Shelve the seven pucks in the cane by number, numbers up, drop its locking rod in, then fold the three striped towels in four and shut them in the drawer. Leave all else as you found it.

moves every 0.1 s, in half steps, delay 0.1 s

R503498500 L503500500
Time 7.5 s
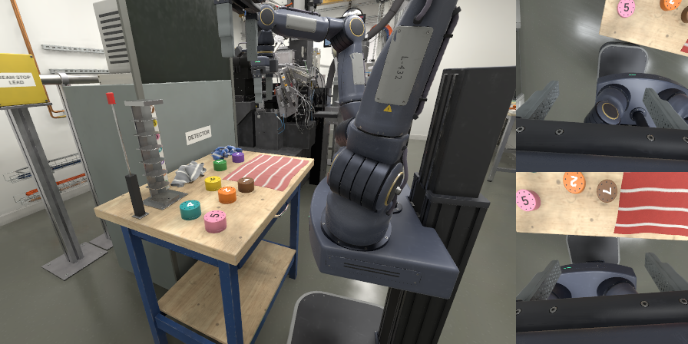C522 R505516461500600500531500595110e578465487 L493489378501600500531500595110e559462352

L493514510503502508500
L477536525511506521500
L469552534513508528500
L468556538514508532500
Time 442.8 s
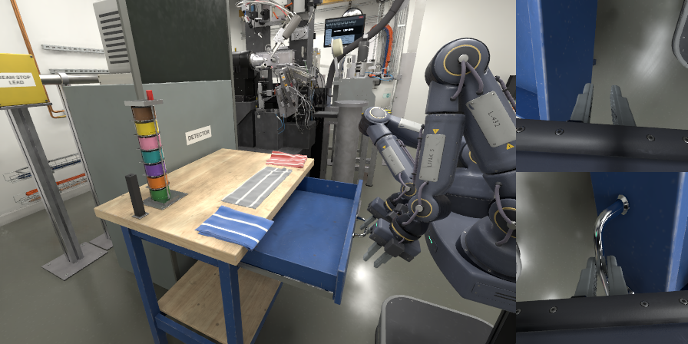C522 R594632439454583530429445543012e611541486 L577624389464591523582542462022e607495394

hold
R503500500497502500524
hold
hold
hold
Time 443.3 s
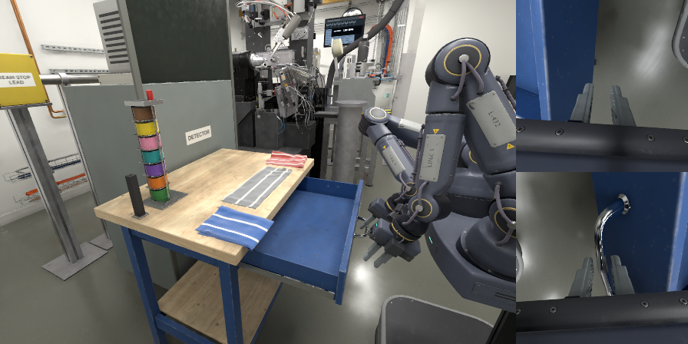C522 R595632439454584530429445544029e611541486 L577624389464590523582542462022e607495394

hold
hold
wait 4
R503496497
R510484493
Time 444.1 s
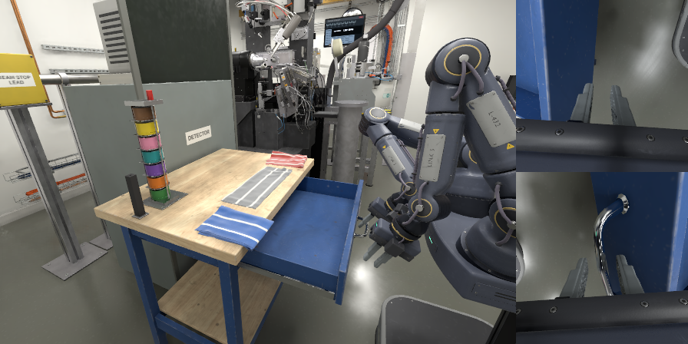C522 R595632439454584529429446545036e611541486 L577624389464591523582542462022e607495394

R518470489
R521462489
R521460489
R521454498498496496500
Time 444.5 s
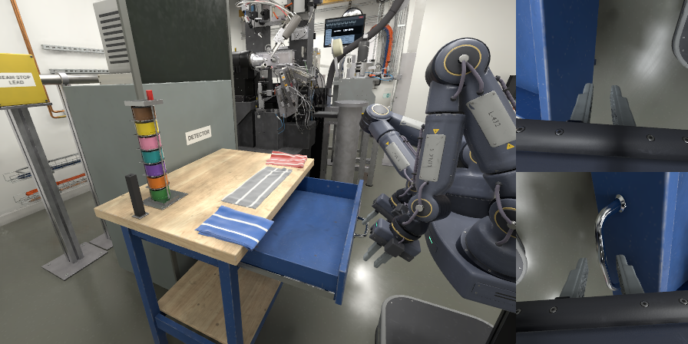C522 R598626437454584529429445544036e613535485 L577624389464590523582542462022e607495394

R517448508495492490500e543456539
R514444523495490485500e565452562
R510440534494486483500e587448571
R509440538494484483500e598450571
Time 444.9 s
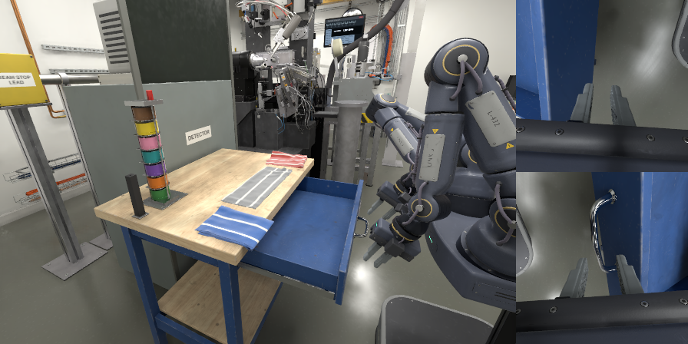C522 R601614440459588524422453541036e626524496 L577624389464591523582542462022e607495395

R505440542495484482500e602458566
R496452548495482482500
R485464554495478482500
R476478559498476485500
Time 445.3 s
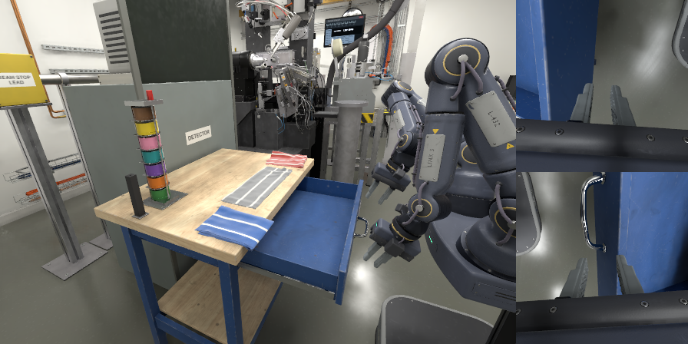C522 R601603450469594515412466532036e647518509 L577624389464590523582542462022e607495394

R469490561499476486504
R464496562501476487500e528528534
R464498562501476487500e520532532
R466500561501476487500e514530523
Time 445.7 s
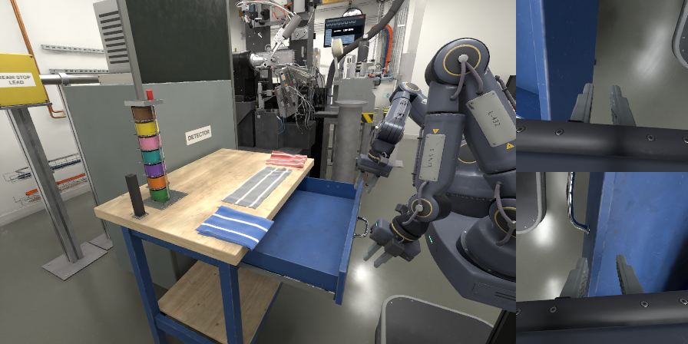C522 R595601462477597510405475518036e654521515 L577624389464590523582542462022e607495394

R464500562501474487500e508528518
R464500562501476487500e499528516
R464498562500476489500e496526513
R466498561500476489500e489526509
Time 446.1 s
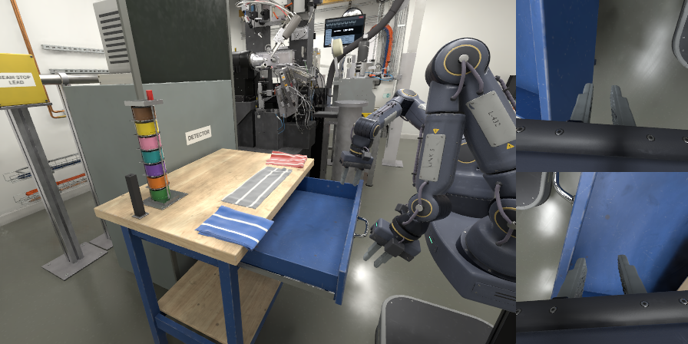C522 R586601477486599505401486498040e656529520 L577624389464590523582542462022e607495394

R470498556501478487500e485524505
R482500535501486493500
R493500510
hold
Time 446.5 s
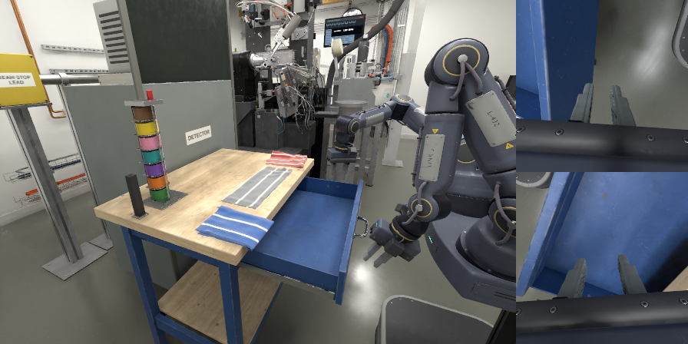C522 R581601487493600503401493485040e654532521 L577624389464591523582542462022e607495394

hold
hold
hold
R501494499 L501496499
R501486499e497490500 L501488499e499488501
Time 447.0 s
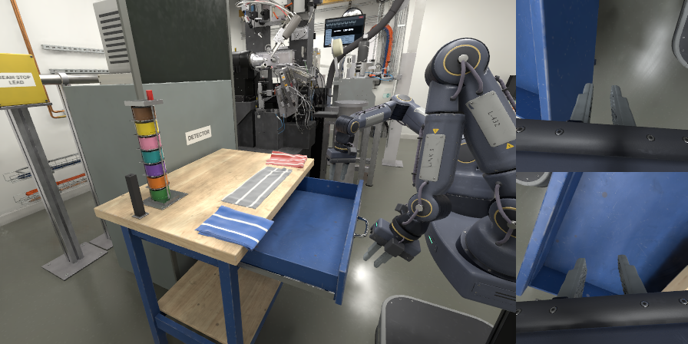C522 R581601487492600504401493485040e654532521 L577624389464591523582542462022e607495394

R501474499e497476500 L501474499e496476504
R501462499e497464500 L501462499e496466504
R501454499e499458499 L501454499e501456496
R501444499e500452497 L501444499e511444483
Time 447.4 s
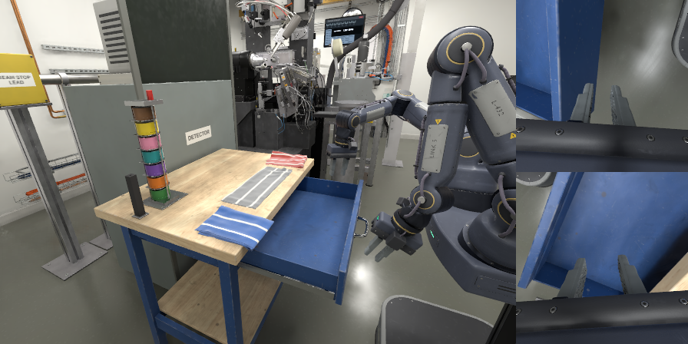C522 R581595487492600504401493485040e654527521 L577617389464591523582542462022e607490394

R501446499e500452497 L501446499e509446484
R503452497e499456499 L501454499e501454496
R501458499e497460500 L500460500e497460503
R501458499e497460500 L500458500e499460501
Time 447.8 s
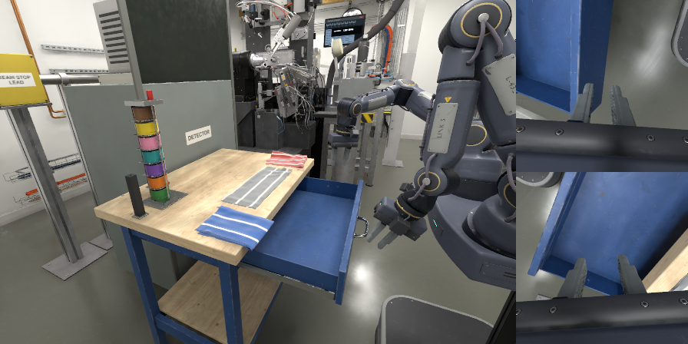C522 R581584487492600504401493485040e654517521 L578606389464591523582542461022e609478392

R501458499e497460500 L501458499e499460501
R501458499e497460500 L501458499e497460503
R501456499e499460499 L500458497e500460500
R501458499e499460499 L500458497e500460500
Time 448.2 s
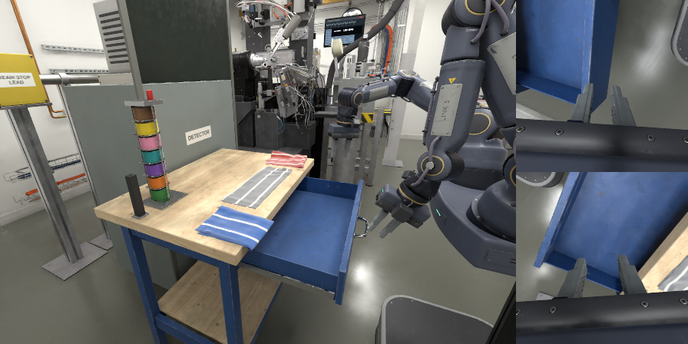C522 R581574487492600504401493485040e654508521 L577597390464591523582542462022e609469392

R501460499e497462500 L501460499e497462503
R501460499e497460500 L501460499e497460503
R501460499e497462500 L501460499e497462503
R503462497e497462500 L501464499e492466509
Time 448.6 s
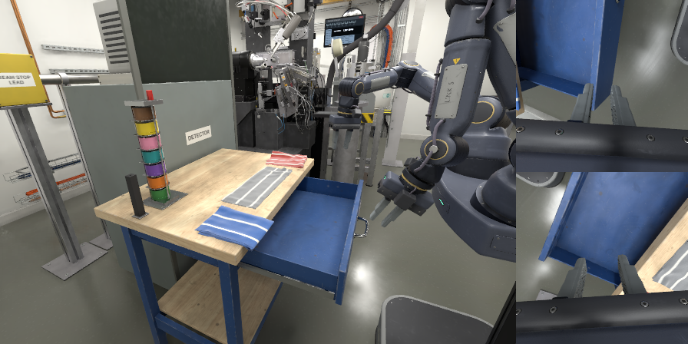C522 R581566487492600504401493485040e654499521 L577588389464591523582542462022e609460392

R503472497e496470502 L501474499e485478519
R501484499e496482502 L501484499e489488515
Le497496506
hold
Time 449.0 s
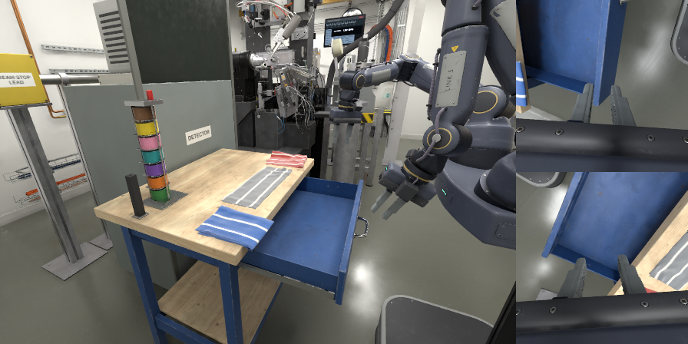C522 R581561487492600504401493485040e654492521 L577584389464591523582542462022e606455395

hold
hold
hold
L500500500
L500502503501498499500
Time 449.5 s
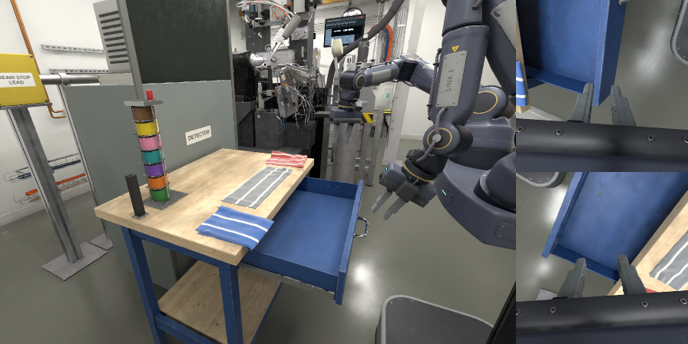C522 R581561487492600504401493485040e654492521 L577584389464591523582542462022e607455395

L500506506501496496500
L500508508501492493500
L499512513501488490500
L498516520502486489500
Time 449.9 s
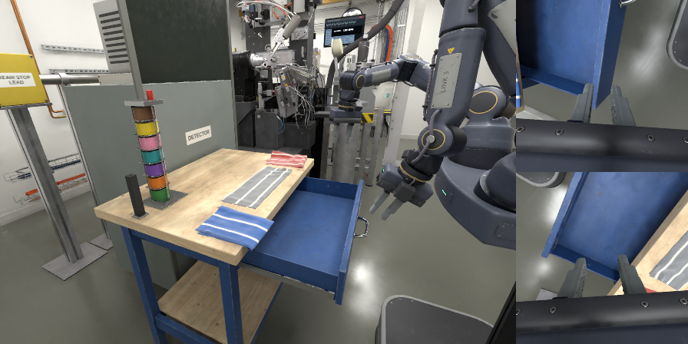C522 R581561487492600504401493485040e654492521 L577585391467592522585539466022e606456395

L498520526502484486500e486508501
L499522531502480483500e483510501
L497522538502476480500e480510498
L499522545502472480500e477510495
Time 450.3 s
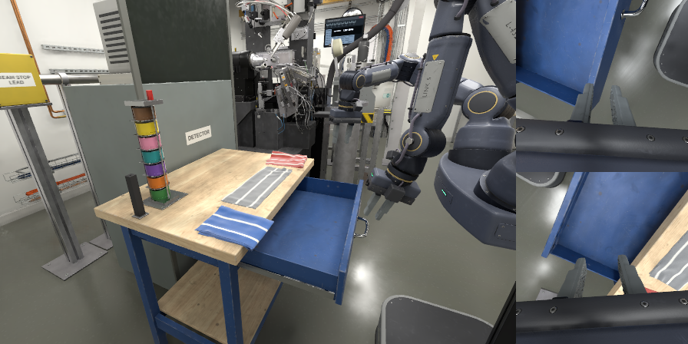C522 R581561487492600504401493485040e654492521 L576591399476595519594527481022e602458395

L501522550501468482500
L501518555501464482500
L501514564501462482500
L502508569501458482500e469516493
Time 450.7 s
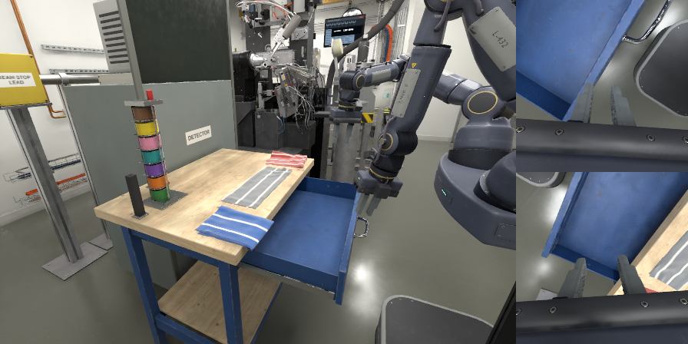C522 R581561487492600504401493485040e654492521 L576595410484598514599515504022e597460394

L502502575499454483500e466518490
L502494581499450486500e465520487
L502484583499446486500e464522486
L505476583499444486500e461524483
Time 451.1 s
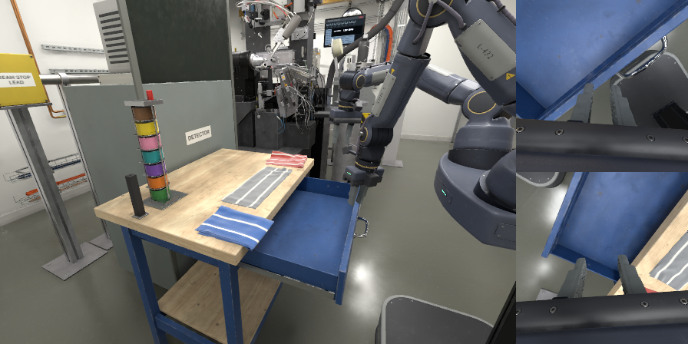C522 R581561487492600504401493485040e654492521 L576594429493599508590503543022e589465392

L508468580499442486500e457528482
L510466566498446487500e455532481
L512466552497456489500e454536479
L514472535495466490500e449544475
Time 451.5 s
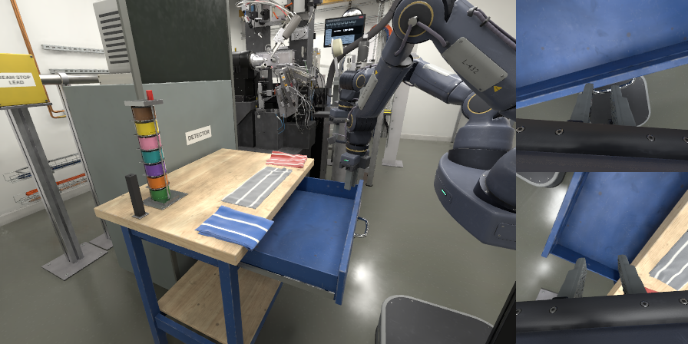C522 R581561487492600504401493485040e654492521 L578587444499600505567497574022e580471388

L512478519495478493500e449548470
L507484507497488494500e448554465
L503488500e449556461
L496486496501502501500e452560458
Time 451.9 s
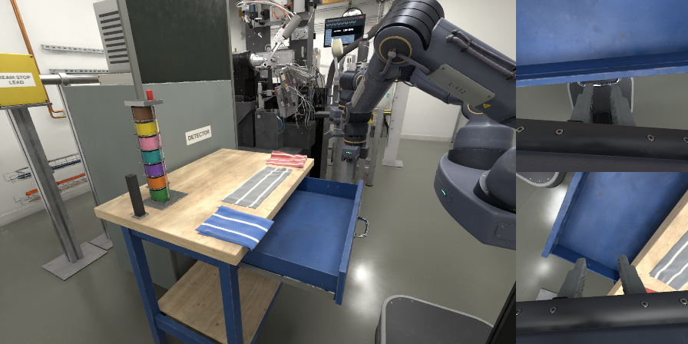C522 R581561487492600504401493485040e654492521 L580584447503600502558497581022e572479383

L490484496504504504500e457560455
L480478498507500507500e461560454
L472474498510496509500e468556455
L464470497512494511500e473554453
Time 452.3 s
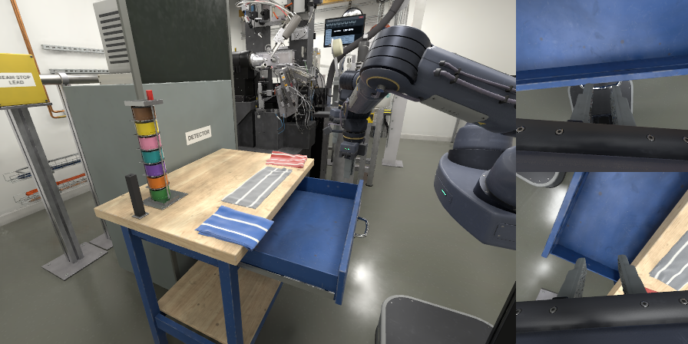C522 R581561487492600504401493485040e654492521 L575579447498600507558495581022e561495370

L460470493512492511500e478552456
L457470493510490509500e484544461
L456468492510488509500e487542464
L460470490510488509500e490538466
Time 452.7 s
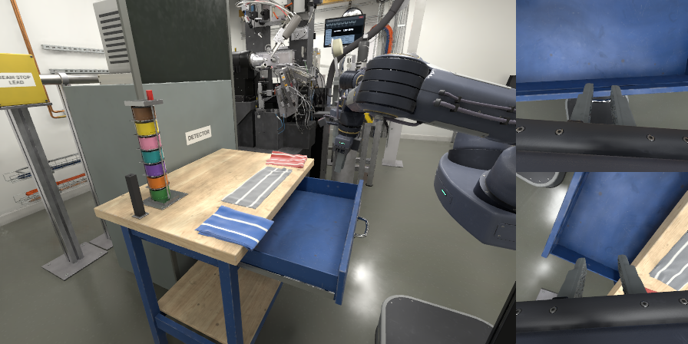C522 R581561487492600504401493485040e654492521 L565572446490598515553493585022e557505361

L463472487510488509500e493534469
L467476489509488508500e496526475
L474482490506490505500e498518485
L481486491503494506500e498514487
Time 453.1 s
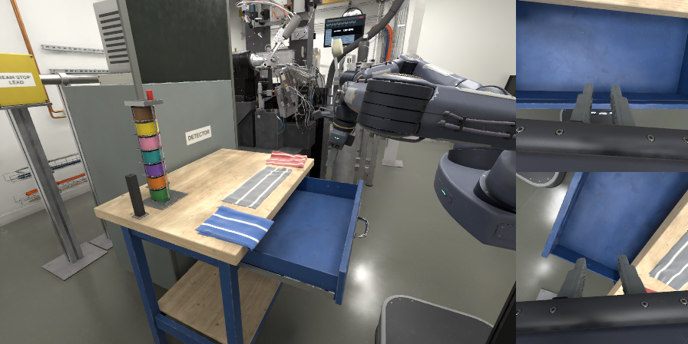C522 R581561487492600504401493485040e654492521 L559568444484597520546490588022e556509356

L490490493503496503500e498512493
L497496497
hold
L501498499
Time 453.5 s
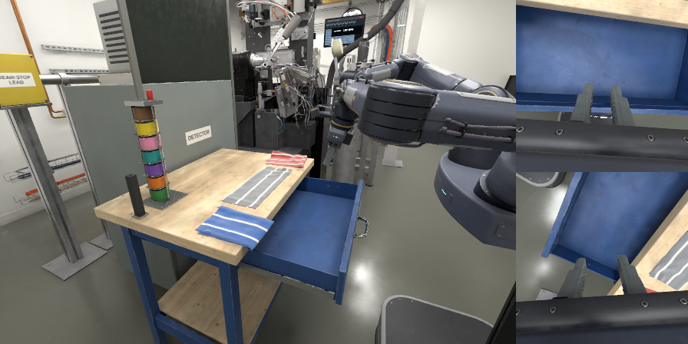C522 R581561487492600504401493485040e654492521 L556566443482596521544489589022e556512354

hold
hold
B504501500
B514502500
B527504500
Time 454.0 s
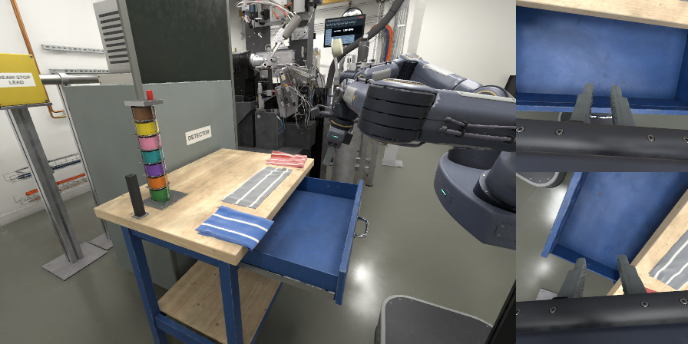C522 R580561487492600504401493485040e653492521 L556566443481596521544489589022e555512354

B539506500
L497502500 B548508500
B554509500
B558509500
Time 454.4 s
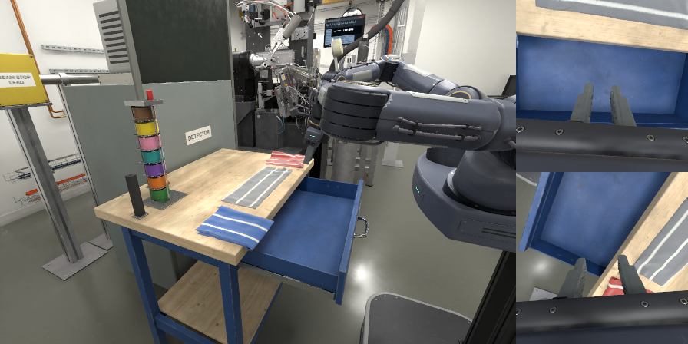C522 R559561494492600504401493485040e632492528 L534566450482596521544489589022e534512360

B558509500
B556509500
B551508500
B541506500
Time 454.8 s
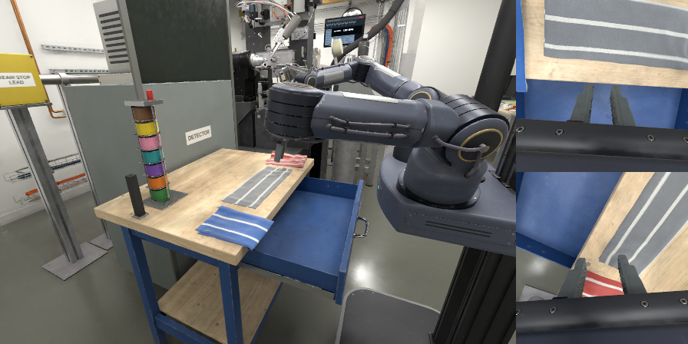C522 R538561500492600504401493485040e614492533 L513566456482596521544489589022e515512366

B533505500
B520503500
hold
hold
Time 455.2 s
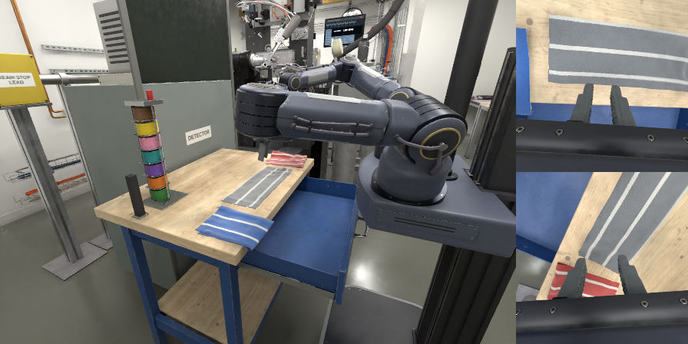C522 R526561504492600504401493485040e600492538 L502566460482596521544489589022e502511370

R504498498
hold
hold
hold
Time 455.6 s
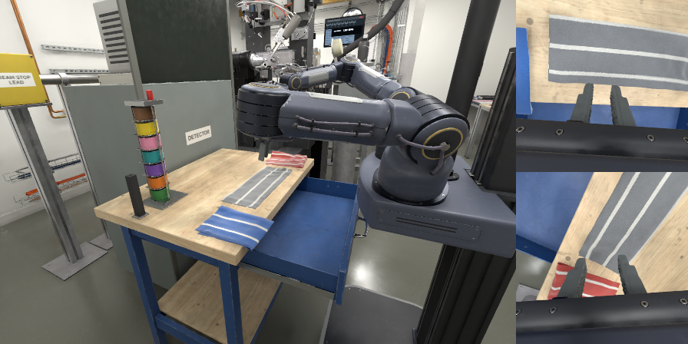C522 R527561504492600504401493485040e600492538 L502566460482596521544489589022e502512370

hold
R499500499500498500505 L503500500500500500505
R483512501497488497500 L505514507
R468524503494476492503 L508528512499500501510
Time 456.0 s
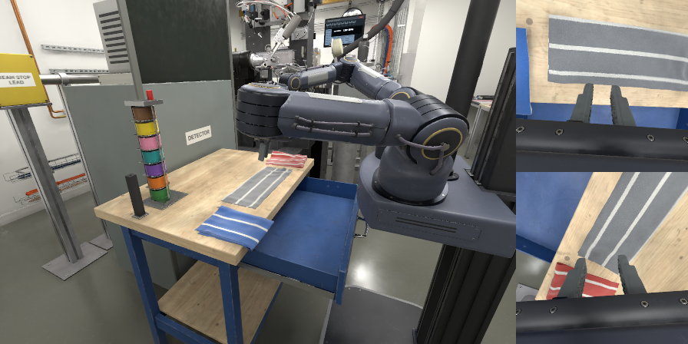C522 R526561504493600503402493483043e599492538 L502567460482596521544489589022e501512370

R460530502493470490500 L509532517497500500500
R460530502494468492500 L511532518497500500505
R460528502493468493500 L511532518e498520528
R460528502493470493504 L509534517499500501505e498524526
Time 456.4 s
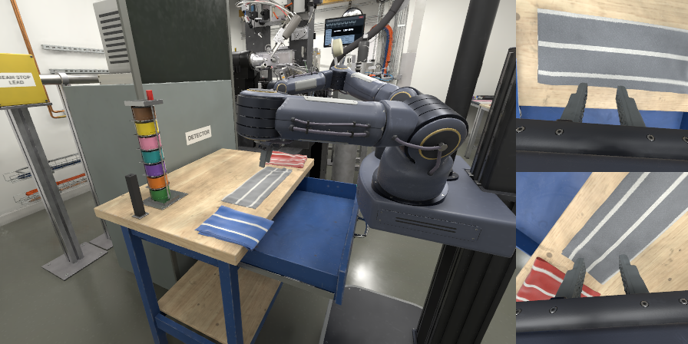C522 R517568505499600497408498462043e591500537 L504574464482596519544491589037e501514375

R460528502494470492500 L511532518497500500500e498524526
R462528500494470492506 L511530518497500500504
R464528497494470492500 L509530519
R466532493493470493500e451542468 L508530521499500501503
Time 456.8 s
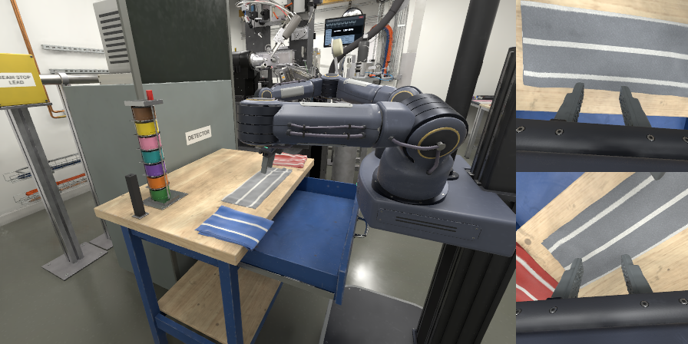C522 R507576505509599491421502439049e577510531 L506582469481597517544493589046e501520383

R465534487494472495500e453540465 L508530521496500502500
R467538480494474495504e450542460 L509528522496502502503
R468540473496476496500 L509528522497502503500
R473544467497476497500 L507528522497502503503
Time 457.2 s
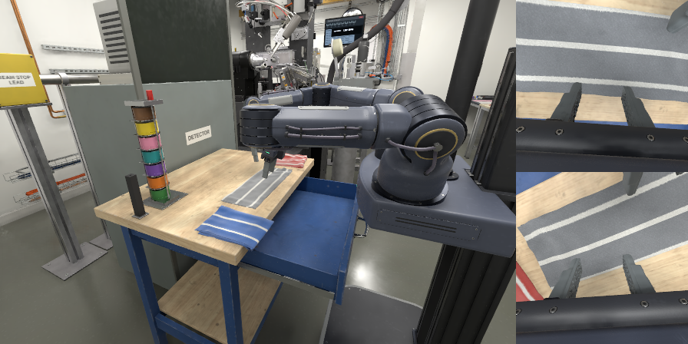C522 R500583502515598489433502426053e570517525 L507588473481597515545496589052e501522388

R476544464497476497500 L508526524
R476544461496478496505 L508526527496502502503
R476542461496480496500 L507526525
R479540464496480499500 L507526522497500503500
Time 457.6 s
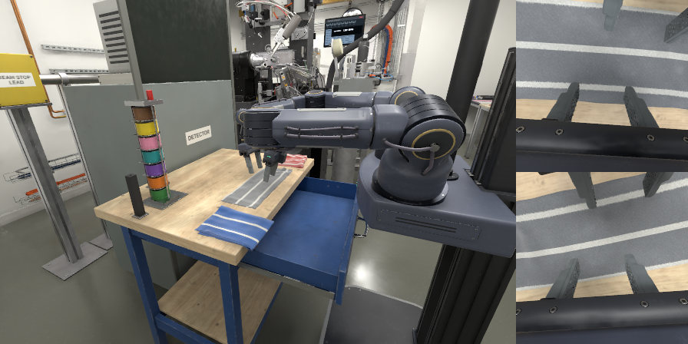C522 R494593494520597489447501415058e561524515 L509595479479597512546499589058e503525396

R489524479497488500500 L505514513
L504504504
R501498499501500501500
hold
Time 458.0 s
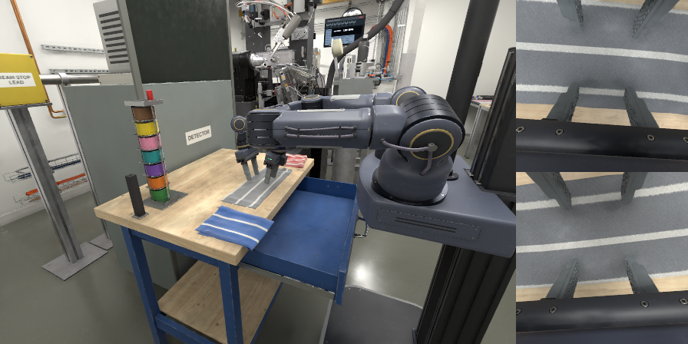C522 R492597491522597488454500411058e556528508 L509597482478597511546500589058e504526400

R501498499
hold
R501498501
L500496500
Le500506500
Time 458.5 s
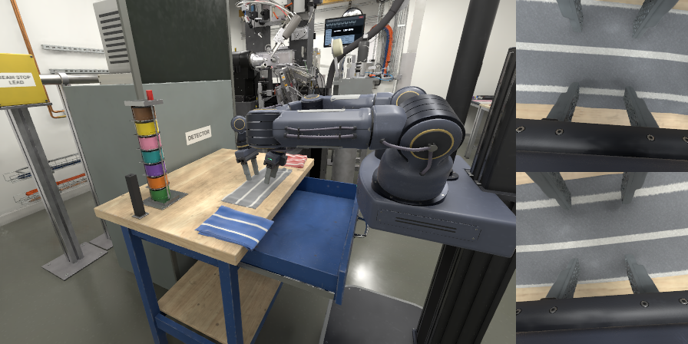C522 R492597491521597489454500411058e556527508 L509597482478597511546500589058e504526400

hold
hold
hold
R503506500 L501508499
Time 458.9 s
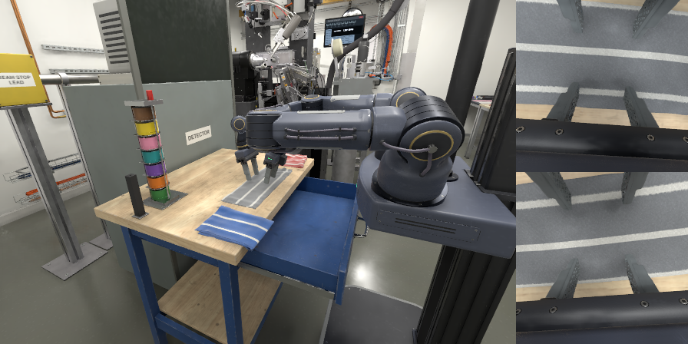C522 R492597491521597489454500411058e556528508 L509597482478597511546500589058e504527400

R503512500 L501516499
R501516499 L501518499
R501516499 L501516499499502499500
R501516499 L504516498
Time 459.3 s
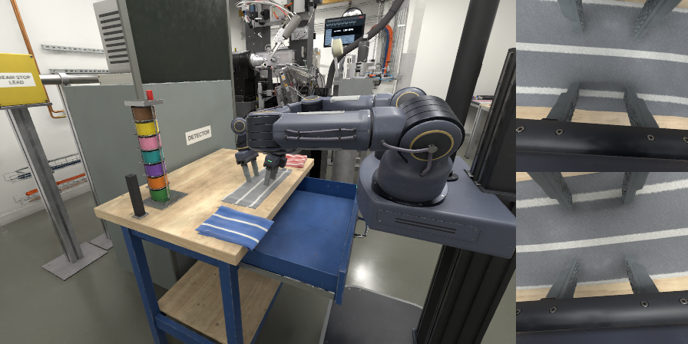C522 R492600491521597489454500411058e556529507 L509600482478597511546500589058e504528400

R503514500 L504516498
L501510499
R503502500500500500490 L501504499500500500490
R503502503 L503504503
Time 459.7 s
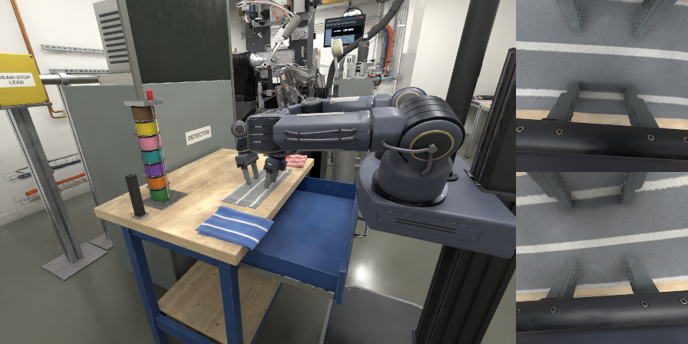C522 R492603491521597489454500411058e556530507 L509603482479597511547500588058e504529400

R506500505500500500490 L505504507500500500490
R507502510 L506504508e503512506
R507502510500500500490 L506504508500498500490
R507502510500500500490 L506504508500498500490
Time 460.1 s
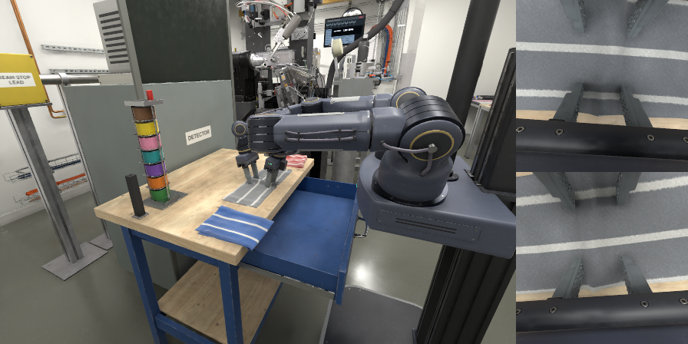C522 R492603492521597489454500411048e556530508 L510603483479597511547500588048e505530402

R509500511500500500490 L507504510500500500490
R509500511 L507504510500500500490
R507502507500500500490 L507504507500500500490
R507502510500500500490 L507504507500500500490
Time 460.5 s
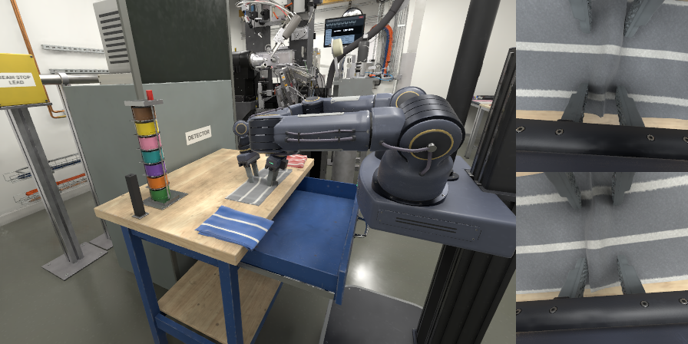C522 R493603494521597489454500411038e557530510 L511603485479597511546500589035e506530404

R507500510500500500490 L506504508500500500490
R509500511501500499490 L507504510500500500490
R507502510501500499490 L506504508500500500491
L504504504500502500492
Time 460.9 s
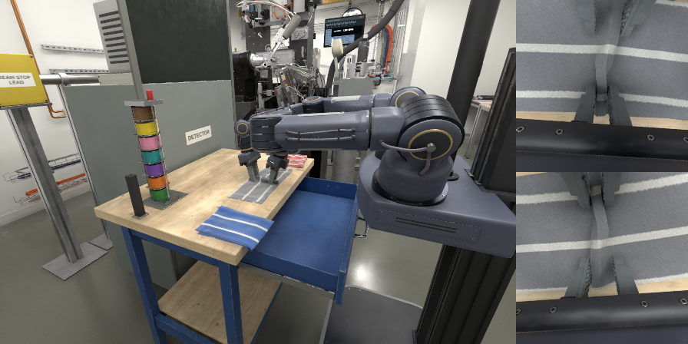C522 R494603496521597489454500411028e558530511 L512603487479597511546500589016e506530406

R504502501500500500490 L504504501500502500494
R504502498500500500491 L503504500500500500495
R503502500500500500491
R501502499500500500491
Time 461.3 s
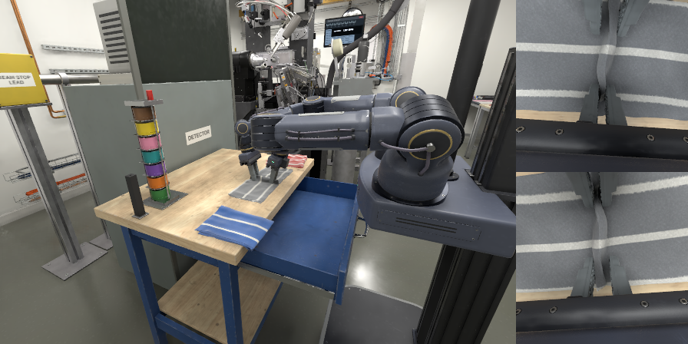C522 R495603497521597489454500411019e559530512 L512602487479597511547501589008e507530406

R503502497500500500494
R503502497500500500495
hold
hold
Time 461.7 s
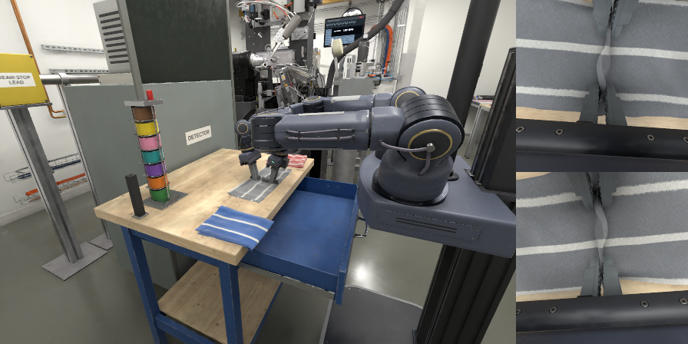C522 R495603497521597489454500411003e559530512 L512602487478597511546501589008e507530406

hold
R501488499e499502499 L503490500
R501474499e503496503 L503476500
R503466500 L503468500
R503466500 L504466498
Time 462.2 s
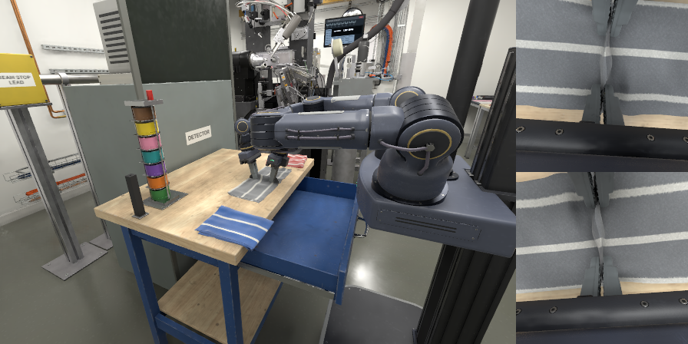C522 R495600497522597489454500411003e559529512 L512600487479597511546501589004e507529406

R501466499 L504466498e498492496
R501468499 L501468499e498492496
R501466499 L501470499
R501468499 L501470499
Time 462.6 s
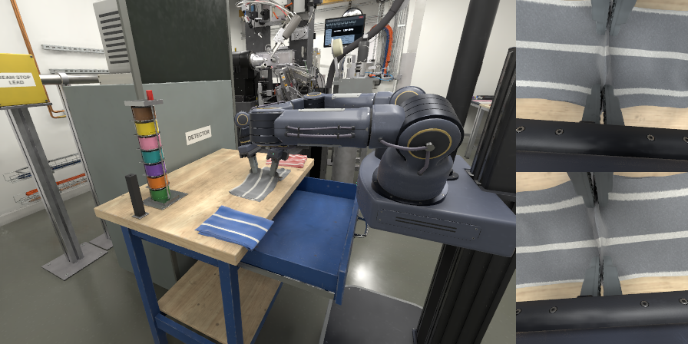C522 R495593497522597489454500411003e560524513 L512592487479597511546500589004e506525406

R501468499 L503468497
R501470499 L503470497
R501480499 L503480500
hold
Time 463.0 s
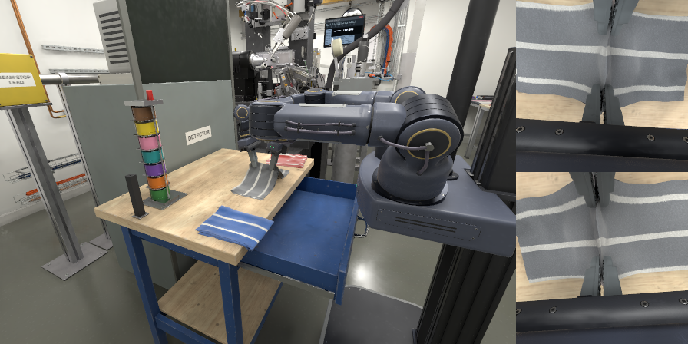C522 R495587497521597489454500411003e560521514 L512587487479597511546500589004e506522405

hold
hold
R501498499
hold
L503500497
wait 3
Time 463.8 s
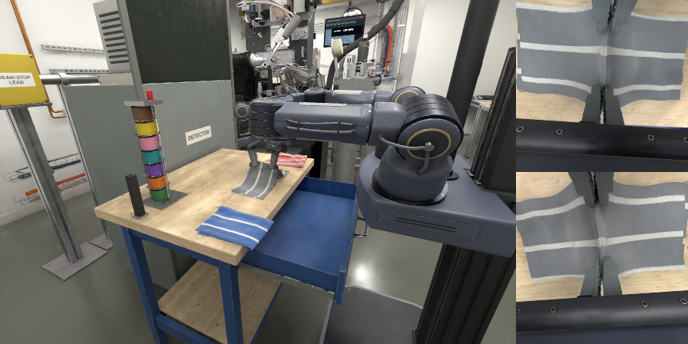C522 R495586497522597489454500411003e560521513 L512586487479597511546500589004e506521405

R504478498500502500500 L504478496500502500500
R506458497500504500500 L507458493500504500500e498484493
R507448495 L507450493e498484493
R507450495500504500500 L507452493500504500500
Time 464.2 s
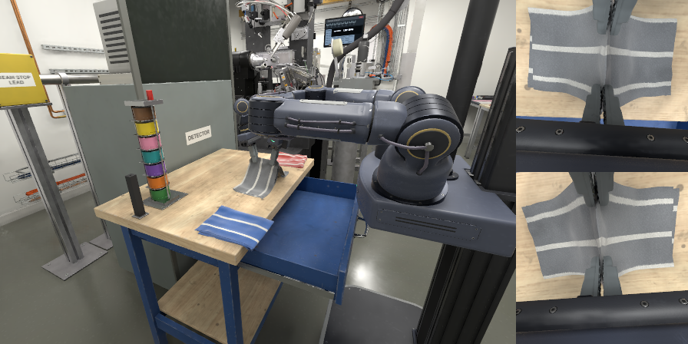C522 R496579496522597488452500412003e561517514 L513579486479597511548500588004e506518404

R506448497 L507450493500504500500
R507448495500504500500e503484500 L507450493499504499500
R507448495500504500500 L507450493499504499500
R508450497500506500500 L507450493500506500500
